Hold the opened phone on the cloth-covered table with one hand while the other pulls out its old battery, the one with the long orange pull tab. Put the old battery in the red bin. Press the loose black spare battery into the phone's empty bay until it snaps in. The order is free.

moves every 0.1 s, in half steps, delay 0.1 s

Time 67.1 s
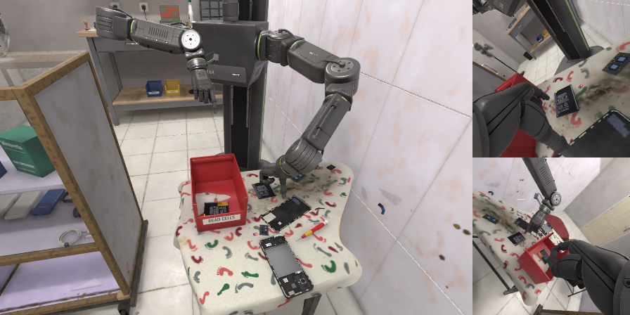C534 R475576441497600503538503408000t528565580i524592602m504534554r492531549l482532546e394518478 L529625394500600500555500417060t512510603i513411604m505463562r492466556l482467550e577548427

L482518559503540500500
L483514550503534500500
L487512542501528502500
L490508530500520500500
hold
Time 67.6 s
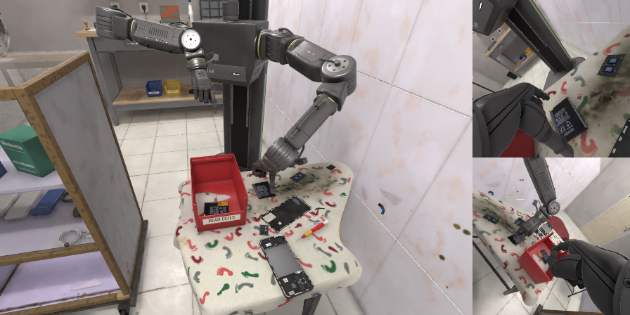C534 R475576441497600503538503408000t528565580i524592602m504534554r492531549l482532546e394518478 L525629405500600501532501405060t512510603i513411604m505463562r492466556l482467550e574547425

hold
hold
hold
L498512501
L498524501
L498536501500498500500
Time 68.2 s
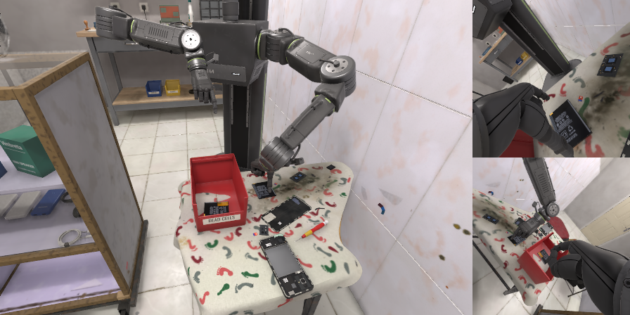C534 R475576441497600503538503408000t528565580i524592602m504534554r492531549l482532546e394518478 L525630407500600501525501403060t512510603i513411604m505463562r492466556l482467550e574547425

L500538500
L500534500
L500526500500498500500
L500516503
hold
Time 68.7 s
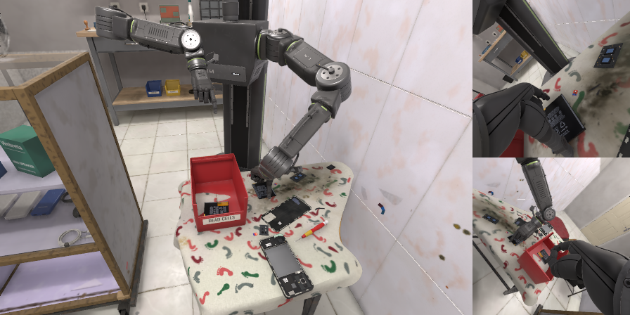C534 R475576441497600503538503408000t528565580i524592602m504534554r492531549l482532546e394518478 L524638407500600501526501403060t512510603i513411604m505463562r492466556l482467550e571552425

hold
hold
Lt500498501i499507502
Lt500496501i499508501
L498500501t500495501
Lt500495501
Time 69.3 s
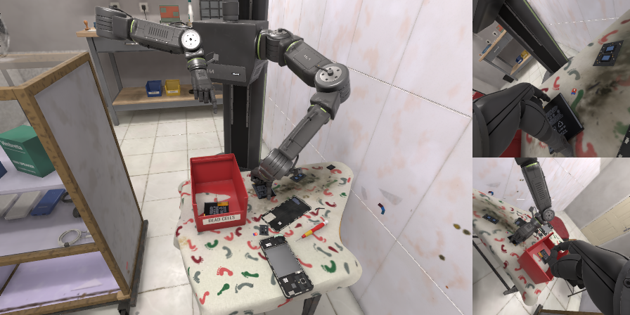C534 R475576441497600503538503408000t528565580i524592602m504534554r492531549l482532546e394518478 L524639407500600501527501404058t512509604i513415605m505463562r492466556l482467550e571552425

hold
Li500506501r500500499l500500499
Lt500498501m500500498r500500498l501500498
Lm500500497r500500497
Lt500497501l501500498
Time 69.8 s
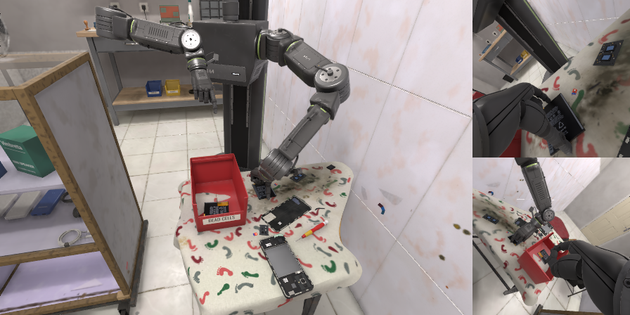C534 R475576441497600503538503408000t528565580i524592602m504534554r492531549l482532546e394518478 L524639407500600501526501404053t513507604i512419605m505463562r492466555l482467549e571552425

Li500505501m501500498
Lr500499498l500499499
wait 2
L498498501500494500500
L498498501498486501500
L498498501498474501500e512494503
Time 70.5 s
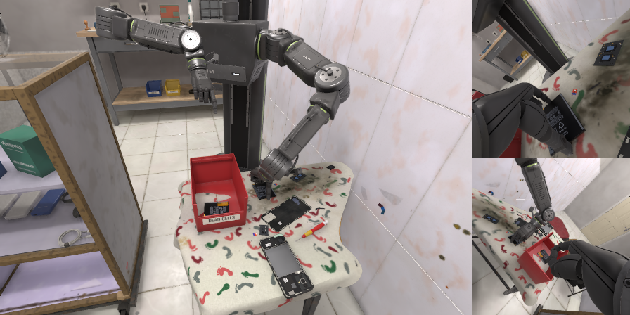C534 R475576441497600503538503408000t528565580i524592602m504534554r492531549l482532546e394518478 L524639407500600501527501404053t513507604i512420605m506463559r492465552l482466547e571552425

L497498502500466500500
L497498502500458500500
L495498504500454500500
L495498504500454500500
L497498502500458500500
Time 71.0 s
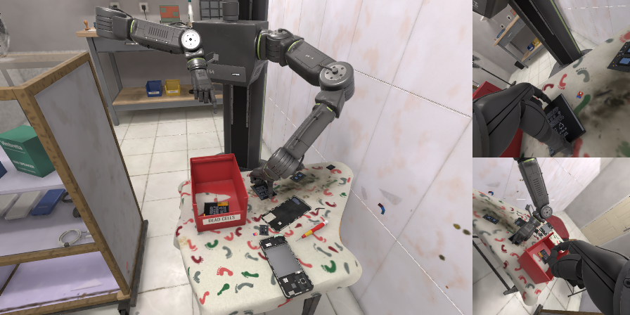C534 R475576441497600503538503408000t528565580i524592602m504534554r492531549l482532546e394518478 L524639407500600501549501413053t512507604i512420606m506463559r492465552l482466547e575551426

L496498501500464500500
L497500502498468501500
L497500502498474501500
L497500502500480500500
L498498501500488500500
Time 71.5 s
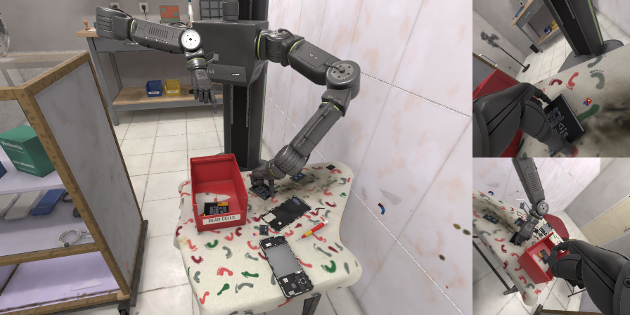C534 R475576441498600503538503408000t528565580i524592602m504534554r492531549l482532546e394518478 L523639408499600501570501428053t512507604i512421606m506463559r492465552l482466547e580551429

hold
hold
hold
L495500504501486502500
L494500505501470502500
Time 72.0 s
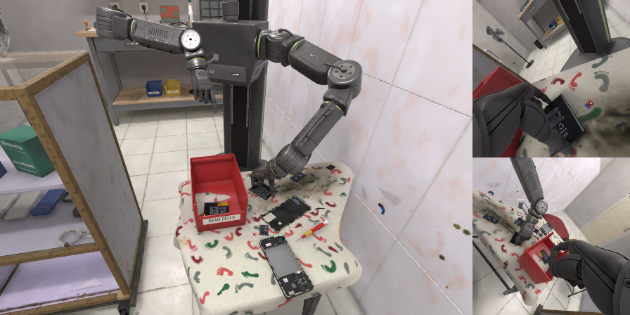C534 R475576441497600503538503408000t528565580i524592602m504534554r492531549l482532546e394518478 L523639408499600501573501432053t512507604i512421606m506463559r492465552l482466547e581551430

L492498506501458502500e522492513
L492498506501454502500e522492513
L495498506501452502500e524492515
L495498506501452502500t502495501
L498500507500452500500
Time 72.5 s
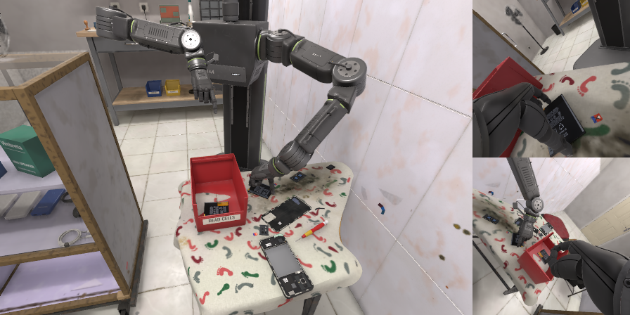C534 R475576441497600503538503408000t528565580i524592602m504534554r492531549l482532546e394518478 L522638408498600501590502456053t512507604i512421606m506463559r492465552l482466547e585550432

L498500507498452501500
L496500505498452501500
L498498507498452501500
L497500512500452500500
L496500521500452500500
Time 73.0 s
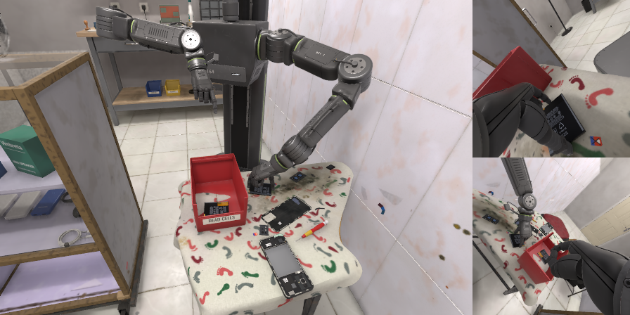C534 R475576441497600503538503408000t528565580i524592602m504534554r492531549l482532546e394518478 L521639409497600500599503485052t513507604i512421606m506463559r492465552l482466547e591548436

L495500534499454498500
L494500545500458500500e498468494
L491498554501470502500e503480500
L489498561502482503500e519504518
L489498558501492502500e523524528
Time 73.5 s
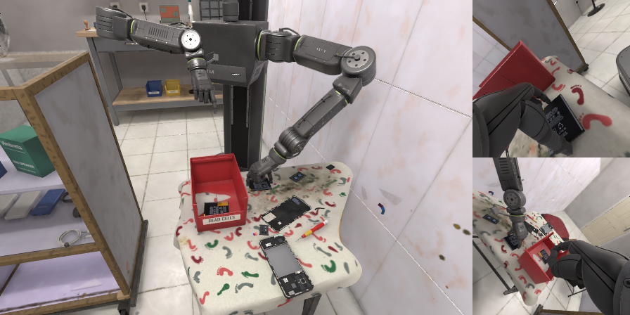C534 R475576441497600503538503408000t528565580i524592602m504534554r492531549l482532546e394518478 L520639415498600499599502516052t512507604i512421605m506463559r492465552l482466547e593543437

L490500550e522526526
L494500532e512518516
Lt500497501i501504500e506510508
hold
hold
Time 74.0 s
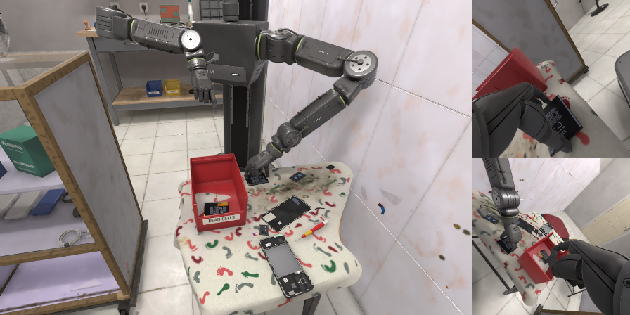C534 R475576441497600503538503408000t528565580i524592602m504534554r492531549l482532546e394518478 L519638424497600500598503520049t513505605i512423606m506463559r492465552l482466547e597547442

Li501503500
L500500503t500497500
L499500508
L496500518500504500500
L495500529500508500500
L494500535500510500500r500500501
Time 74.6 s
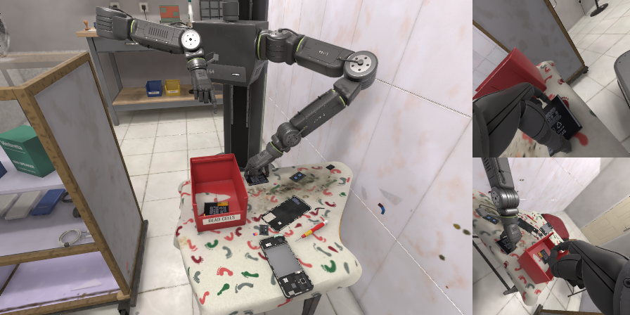C534 R475576441497600503538503408000t528565580i524592602m504534554r492531549l482532546e394518478 L519638424497600500598503520048t512504605i512423605m506463559r492465552l482466547e597547443

L493500538499510498500m500500501
L493500538499510498500l500500501
L493500538500510500500t500498500r500500501
L494500535500510500500m499500501
L495500526500508500500i500502500
